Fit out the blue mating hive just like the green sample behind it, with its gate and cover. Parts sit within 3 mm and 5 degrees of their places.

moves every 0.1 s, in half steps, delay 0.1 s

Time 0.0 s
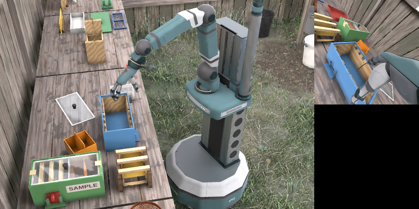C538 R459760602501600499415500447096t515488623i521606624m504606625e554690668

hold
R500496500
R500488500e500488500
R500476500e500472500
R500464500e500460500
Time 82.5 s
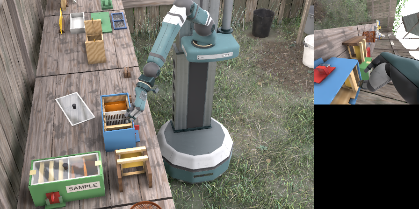C538 R463765563432571482519493402017t515525624i515570625m507543574e528680667

B563500500
B563500500
R499500501 B560500500
B554500501
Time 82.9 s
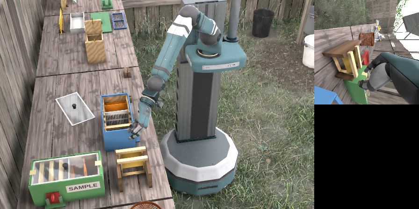C538 R468765536432571482519493402017t515525624i515570625m507543574e533680641

B545500501
B534500500
B521500500
B509500500
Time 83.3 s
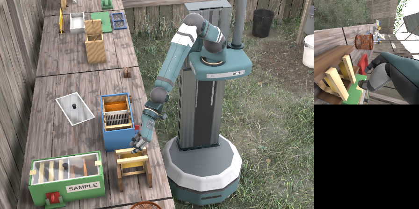C538 R472766518432571482519493402017t515525624i515570625m507543574e536680621

hold
hold
hold
hold
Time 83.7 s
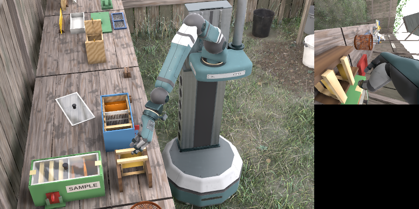C538 R472765517432571482519493402017t515525624i515570625m507543574e537680619

hold
hold
hold
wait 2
R497520497500500500500
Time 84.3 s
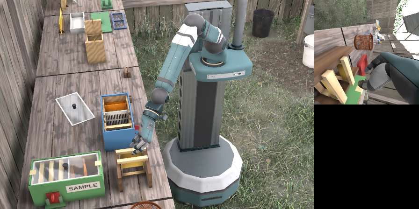C538 R472765517432571482519493402017t515525624i515570625m507543574e537680619

R493540493
R493550493
R494550495i500499500
R497542497t500504499i500495499
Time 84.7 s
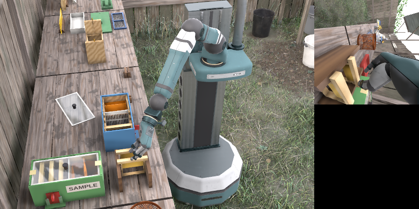C538 R471774516432571482519493402017t515525624i515570625m507543574e535684616

R501530499t500499500i500499500
R503516500t501505499i501495499
R501506501t501510498i502491498m500500497
Rt501513497i502488497
